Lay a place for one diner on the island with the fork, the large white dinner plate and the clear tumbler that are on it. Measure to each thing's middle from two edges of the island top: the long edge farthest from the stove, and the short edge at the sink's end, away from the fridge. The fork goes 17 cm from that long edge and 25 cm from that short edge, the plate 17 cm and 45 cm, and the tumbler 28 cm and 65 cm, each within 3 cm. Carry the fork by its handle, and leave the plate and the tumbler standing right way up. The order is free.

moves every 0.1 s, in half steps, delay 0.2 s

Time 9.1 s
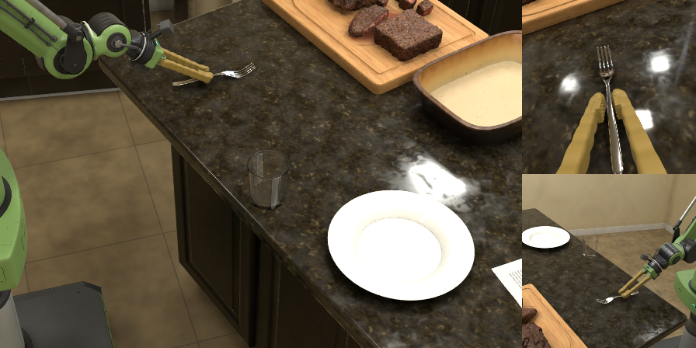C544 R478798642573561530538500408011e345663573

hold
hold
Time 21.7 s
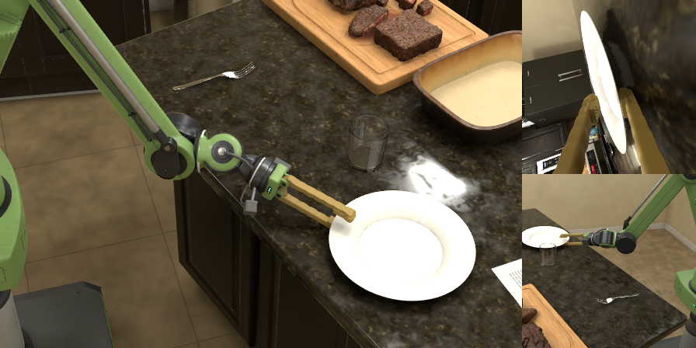C544 R549794527587526459476596512025e403677566

hold
hold
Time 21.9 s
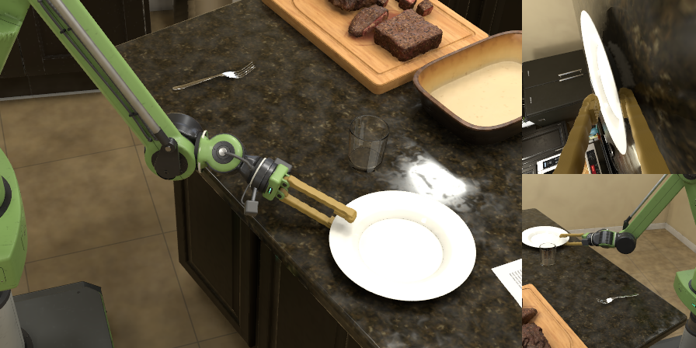C544 R549794527587526459477597511026e403677566

hold
hold
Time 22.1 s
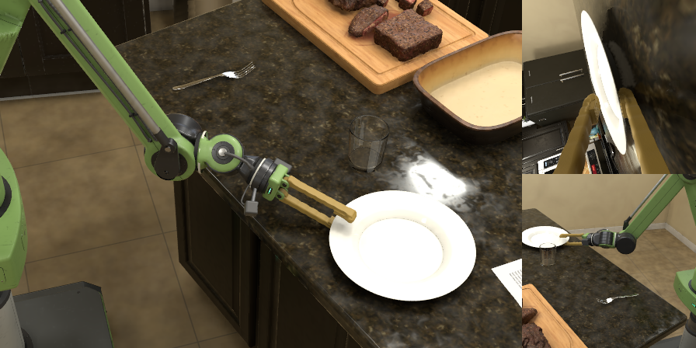C544 R549794527587526459477597511022e403677566

hold
hold
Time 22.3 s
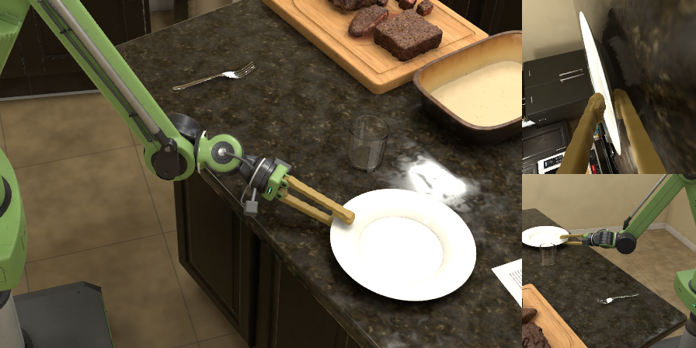C544 R549794527587526459477597511006e403677566

hold
hold
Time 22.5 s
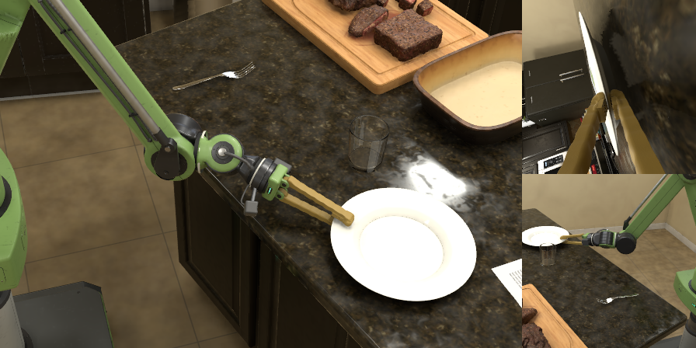C544 R549794527587526459477597511002e403677566

hold
R496478501498500494500
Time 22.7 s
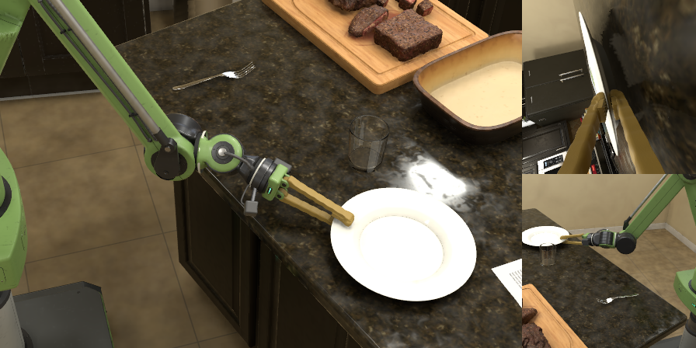C544 R549794527587526459477597511001e403677566

R494456502495500491500
R487438504494500487500
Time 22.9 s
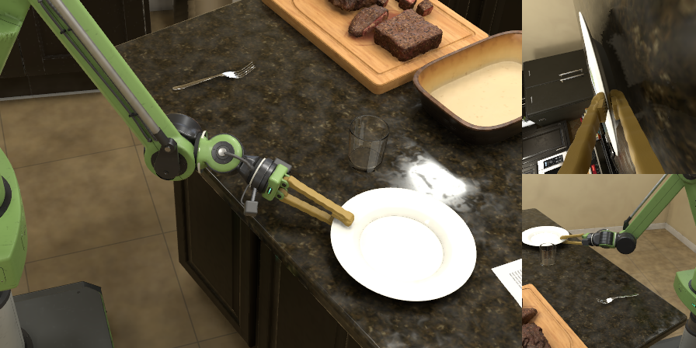C544 R549794527587525459477597511001e403677566

R478432503492498484500
R454434507492496482500
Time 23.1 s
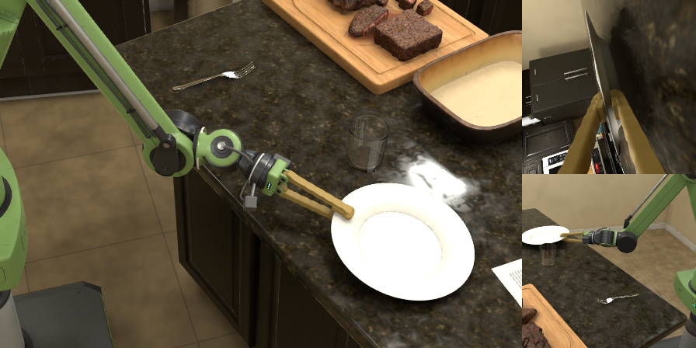C544 R549789527588522458480598509002e401676567

R425444510492496482500
R405458513494496483500
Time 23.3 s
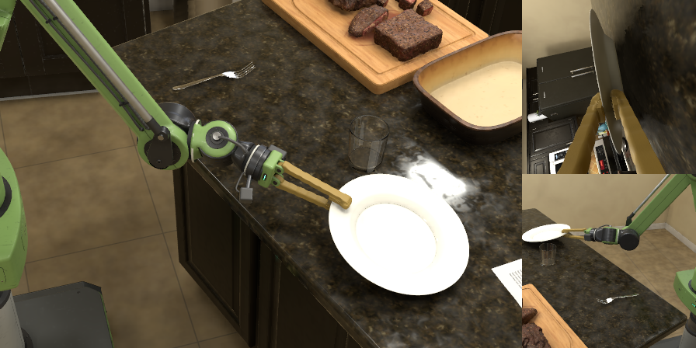C544 R546782528589518458484598507004e396673567

R399470513496494487500
R396478516494494489500
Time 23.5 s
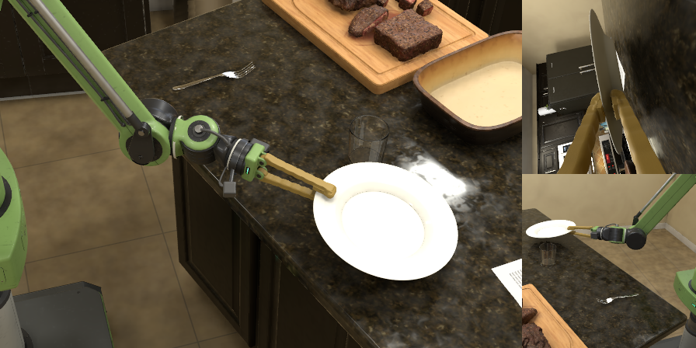C544 R537777529591513460489599505003e389671568

R398478523495494491500
R403480537497494492500
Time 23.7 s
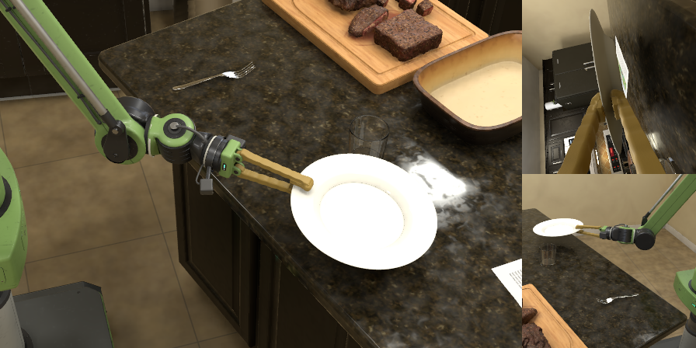C544 R527775531592509462492600504003e382668569

R406484548497494492500
R415486562497492492500
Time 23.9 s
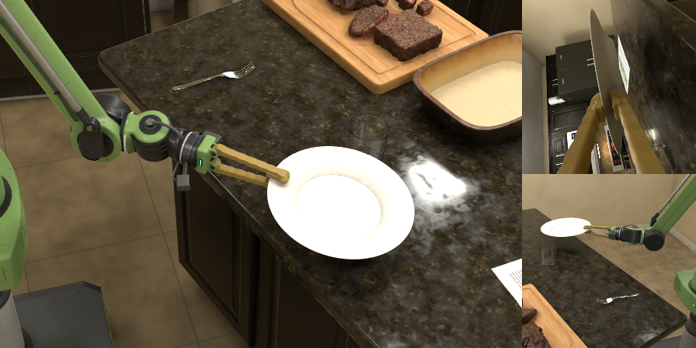C544 R516774534593508464493600503003e374666570

R425490571497492492500
R430492580498492494500
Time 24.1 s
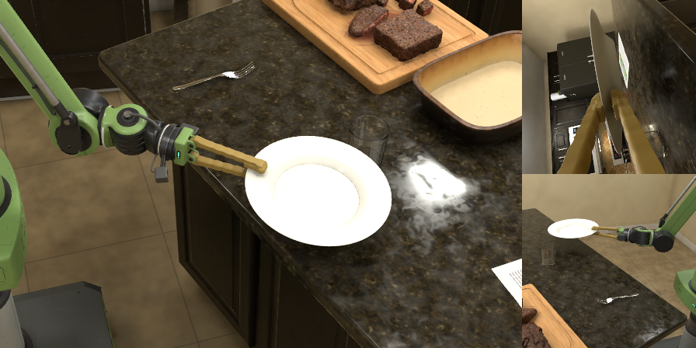C544 R506773540594506466494600502003e366664572

R438494586499492496500
R446494592499490496500
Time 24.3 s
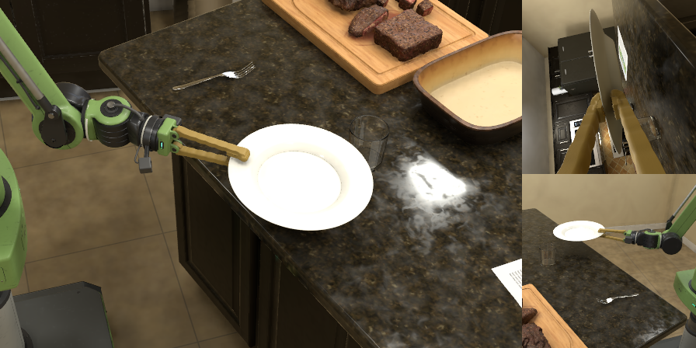C544 R499772548595505468495600502003e359663573

R449496595499490496500
R459502598501490497500
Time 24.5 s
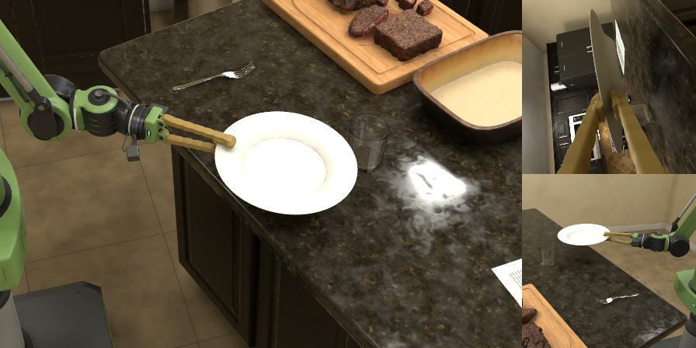C544 R492772557595506471494600502003e352663575

R468504599499490498500
R478508600500490500500
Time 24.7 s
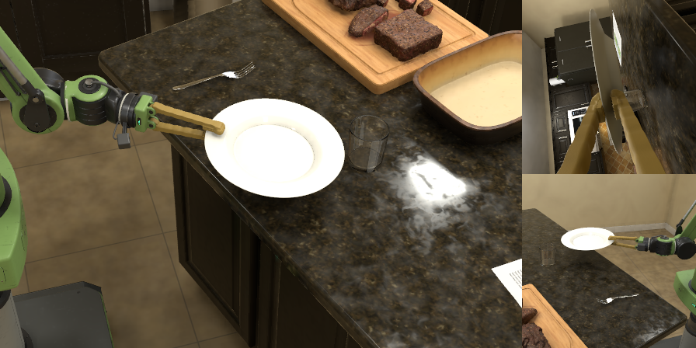C544 R487773567596506473494600502003e347663575

R487512601501490502500
R495516601501492504500
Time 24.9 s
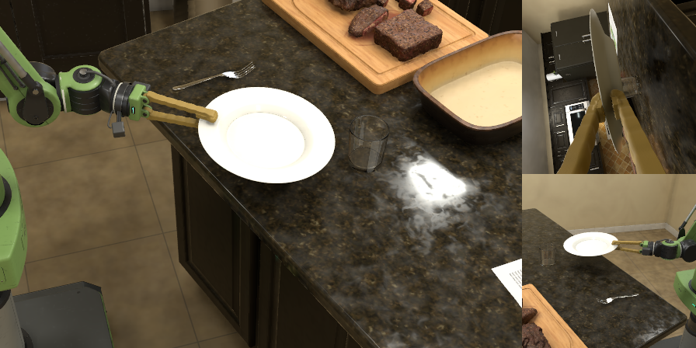C544 R484774577597508476493600502003e345663574

R501518597501492504500
R501522586501492504500
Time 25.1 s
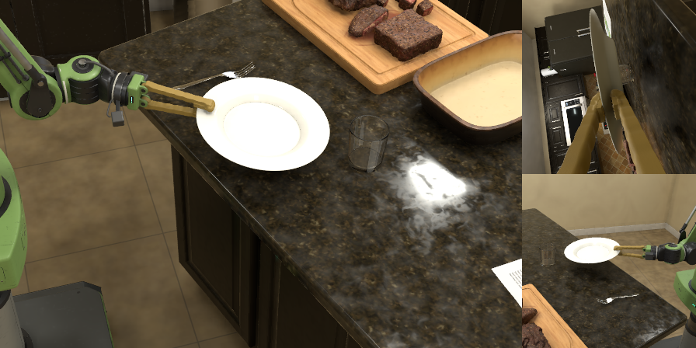C544 R483776587597510479490599502003e347663575

R500526570501494504500
R501532548502496506500
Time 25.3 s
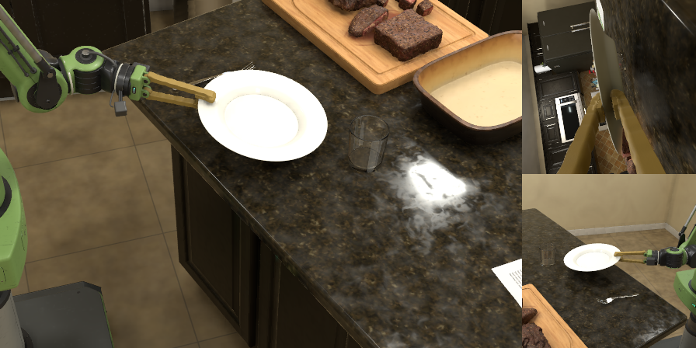C544 R483779597597513481487599503003e350663576

R500536532502498506500
R499538515500498506500
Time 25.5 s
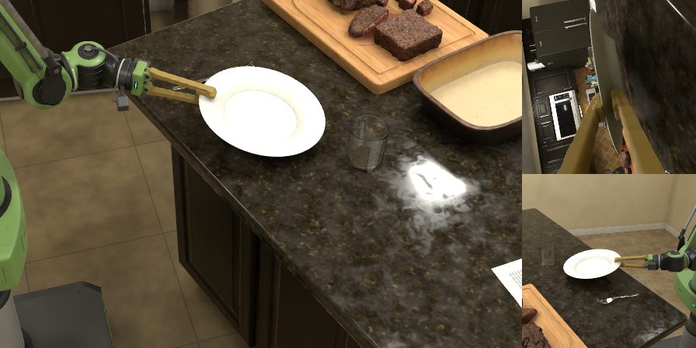C544 R483782604597516482484599503003e355663579

R499538509500498506500
R497534503502500506500
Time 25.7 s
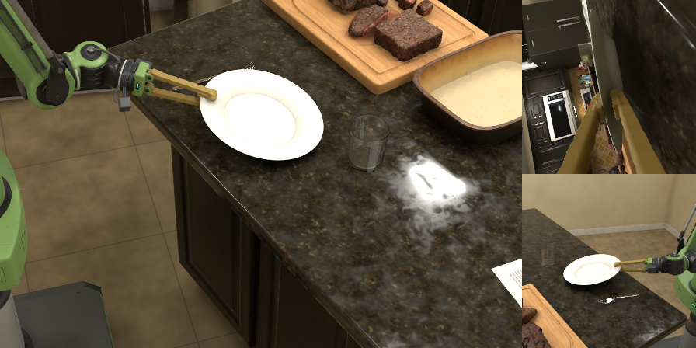C544 R483787606597520483481598504003e359664582

R496528501502500506500
R498514501
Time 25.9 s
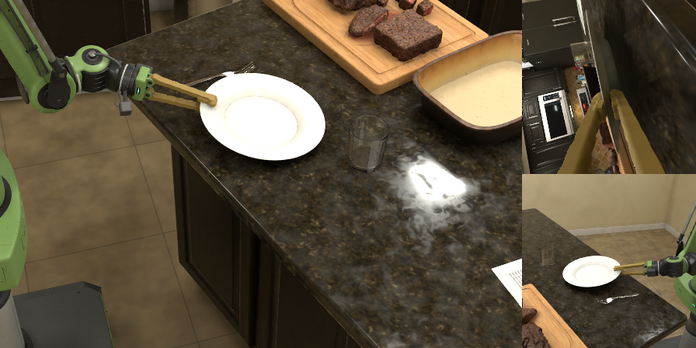C544 R483791607596522484479598504002e364665586

R500504500501500502500
hold
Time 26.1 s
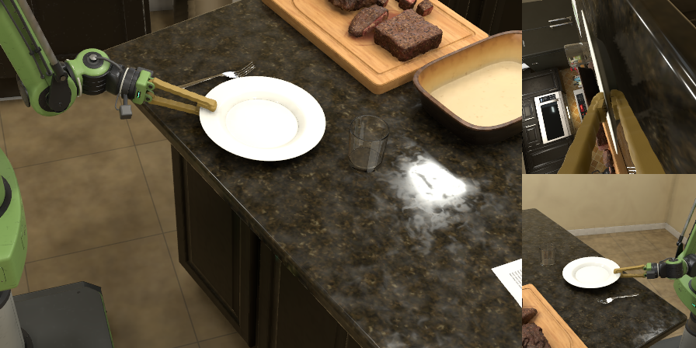C544 R483794607596523484477597504001e368665588

hold
R497498499500500500519
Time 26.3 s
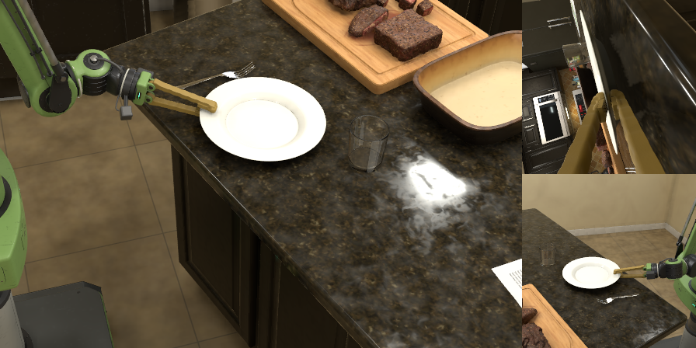C544 R483794607596524484476597504001e369666588

hold
hold
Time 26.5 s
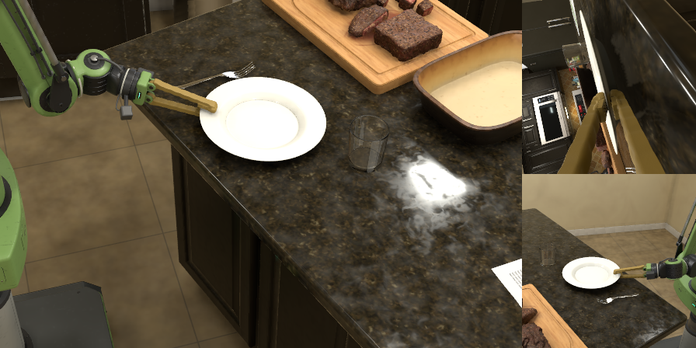C544 R483794607596524483476597504001e369666588

hold
hold
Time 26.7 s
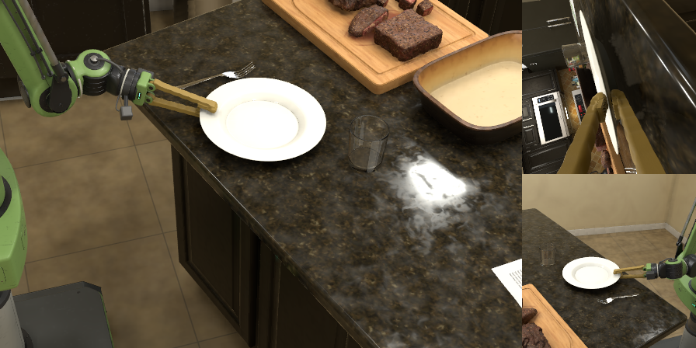C544 R483794607596524484476597504008e369666588

hold
hold
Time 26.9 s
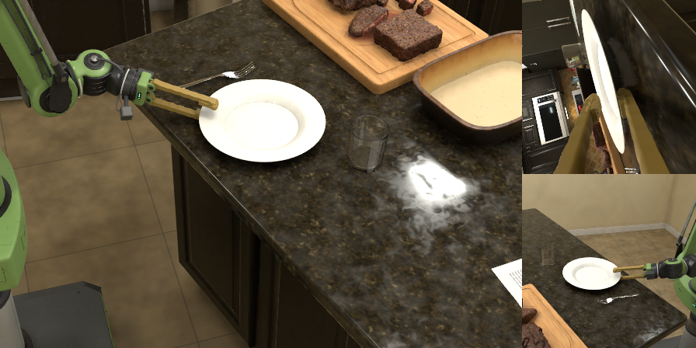C544 R483794607596524483476597504025e369666588

hold
R478496503501500502500
R458494508501500504500
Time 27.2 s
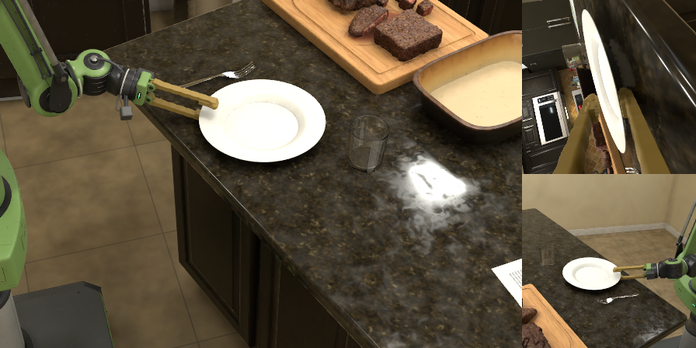C544 R483794607596524483476597504025e369666588

R444492510
R444490510501500502535
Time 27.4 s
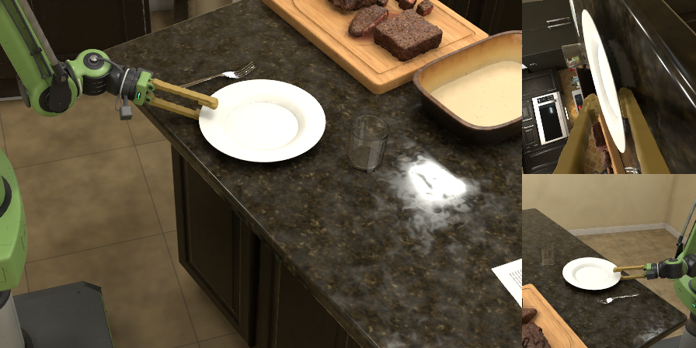C544 R482794607595525483476597504025e368665588

R450478508501500502500
R458464506502500506500
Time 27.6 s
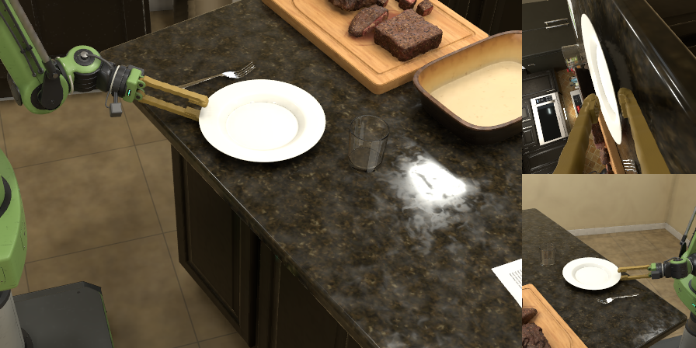C544 R476794608595526483475597505025e363664586

R472456503501498508500
R482452502500498506500
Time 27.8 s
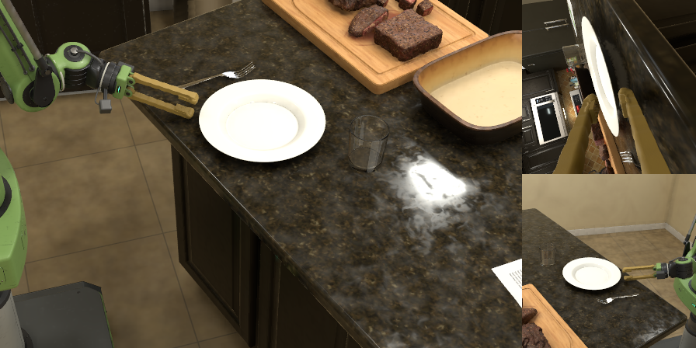C544 R471792609595526483474596505029e357664582

R488452502502498506500
R487448504502500506500
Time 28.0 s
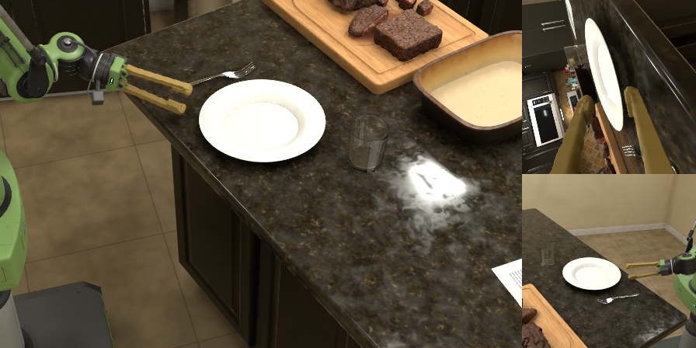C544 R468788609594530483471595505045e344663572

R484444501503500508500
R484442503503498508500
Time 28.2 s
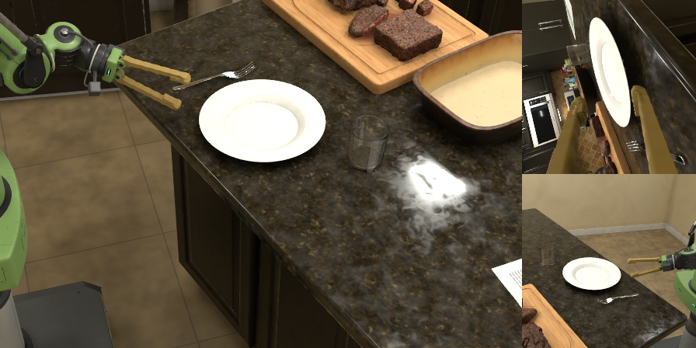C544 R467783610593532484468595505060e333664563

R485442501502498506500
R486450503501500504500
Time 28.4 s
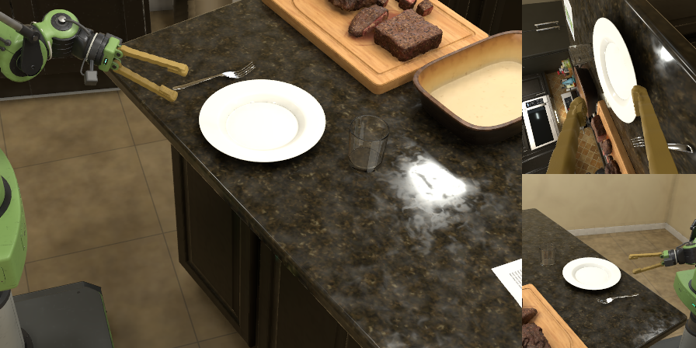C544 R466778610592536484465593506060e322667554

R490462501501500504500
R492476501
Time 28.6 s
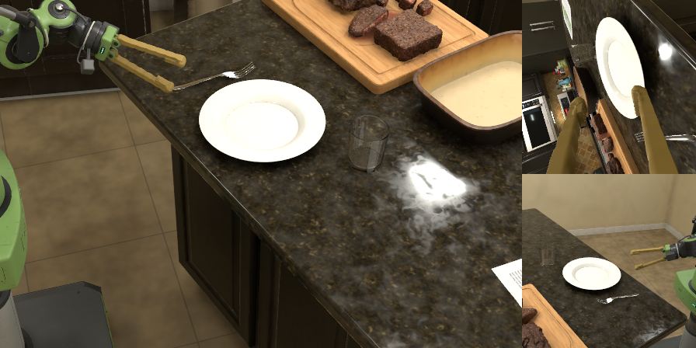C544 R464772610591539484462592507060e313671546

hold
hold
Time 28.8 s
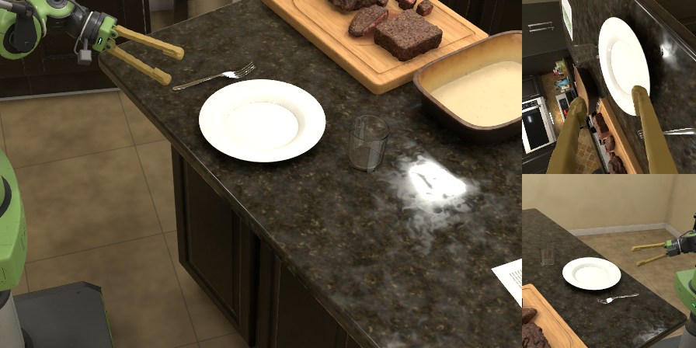C544 R464768610590541484460591507060e309673542

hold
hold
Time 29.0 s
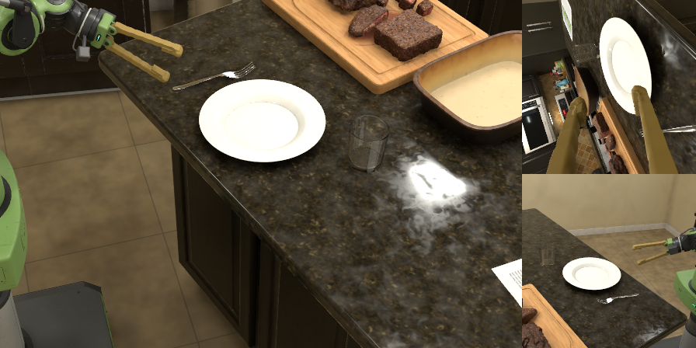C544 R463767610590541485460591508060e308674541

hold
hold
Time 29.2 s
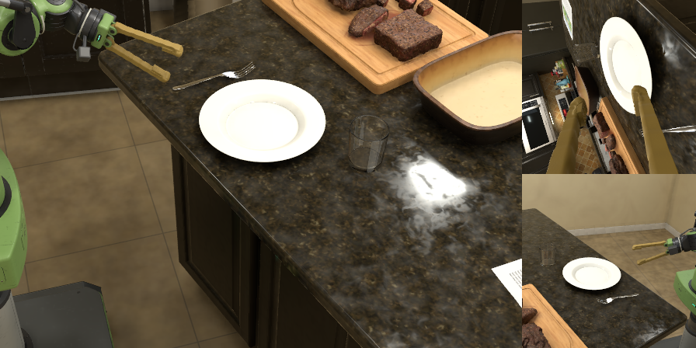C544 R463767610590541485460591507060e308674541

R496496501
hold
R496496499
hold
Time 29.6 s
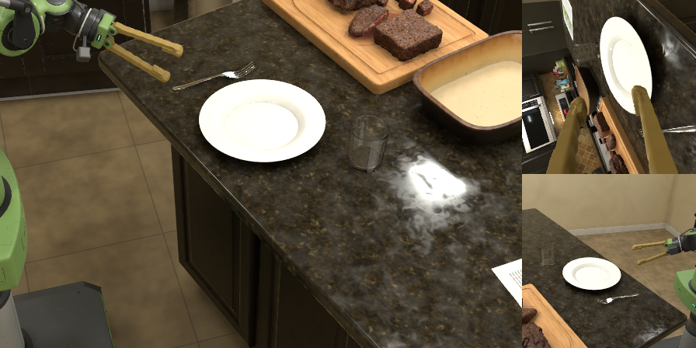C544 R463767610590540485460591507060e308674541

hold
hold
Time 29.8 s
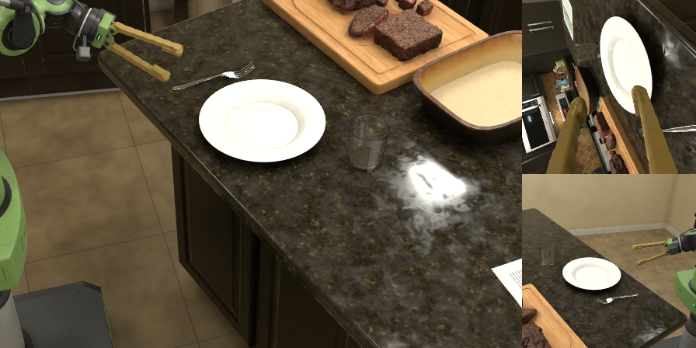C544 R463767610590540485460591507060e308674541

hold
hold
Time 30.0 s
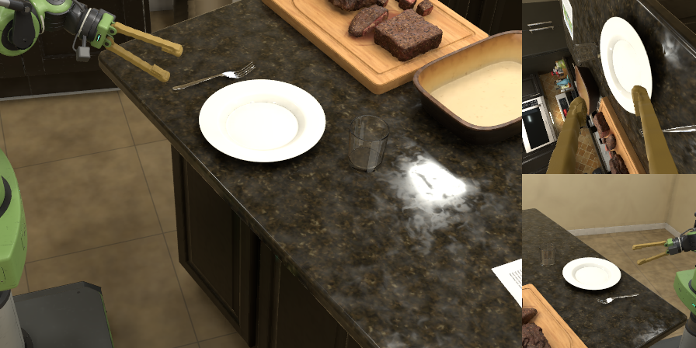C544 R463767610590540485460591507060e308674541

hold
hold
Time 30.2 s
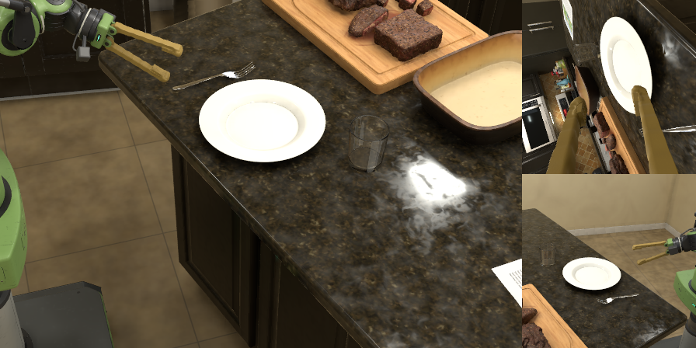C544 R463767610590540485460591507060e308674541

hold
hold
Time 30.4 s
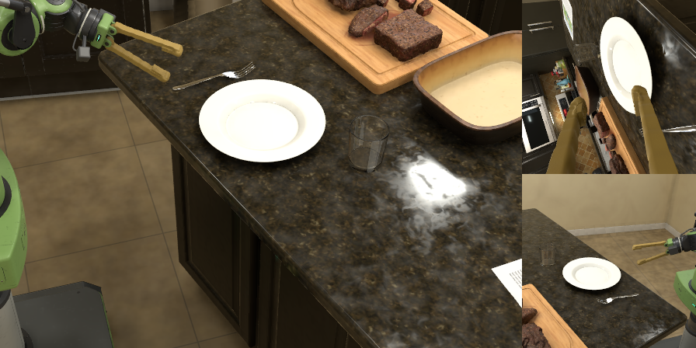C544 R463767610590540485460591507060e308674541

hold
hold
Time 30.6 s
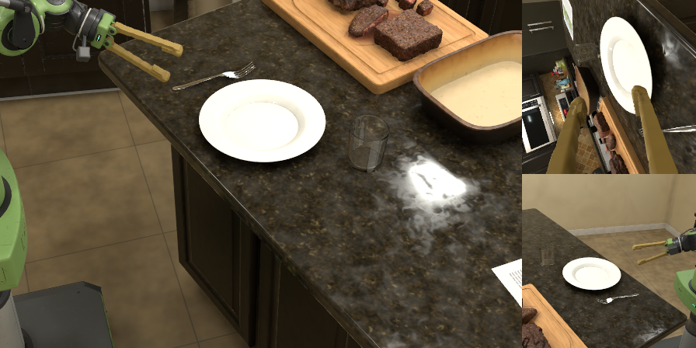C544 R463767610590540485460591507060e308674541

done
